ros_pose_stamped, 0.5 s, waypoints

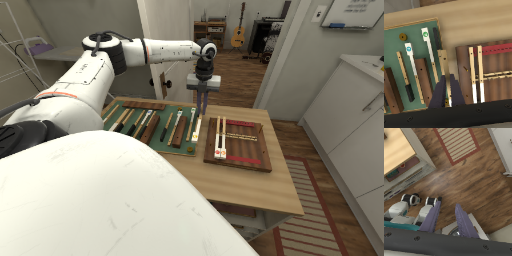R 310 -290 1074, 0 0 -100, -1 -100 0, 40. L 509 424 945, -1 0 -100, 62 -78 -1, 11. Base. Head 48 44. Camera 125 61 1349, 48 53 -70, 75 -67 0
right_pose: {position: {x: 0.3100, y: -0.2905, z: 1.0743}, orientation: {x: -1.000, y: 0.003, z: -0.001, w: 0.002}}
right_gripper: {position: 0.0398}
left_pose: {position: {x: 0.5090, y: 0.4242, z: 0.9449}, orientation: {x: -0.945, y: -0.328, z: 0.003, w: 0.002}}
left_gripper: {position: 0.0115}
base: {forward: 0.0000, left: 0.0000, turn_left: 0.000}
head: {pan: 0.842, tilt: 0.771}

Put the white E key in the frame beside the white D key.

right_pose: {position: {x: 0.3104, y: -0.2901, z: 1.0749}, orientation: {x: -1.000, y: 0.003, z: -0.001, w: 0.002}}
left_pose: {position: {x: 0.5888, y: 0.3161, z: 0.9298}, orientation: {x: -0.946, y: -0.324, z: 0.000, w: -0.002}}
left_gripper: {position: 0.0005}
base: {forward: -0.0002, left: 0.0000, turn_left: 0.000}
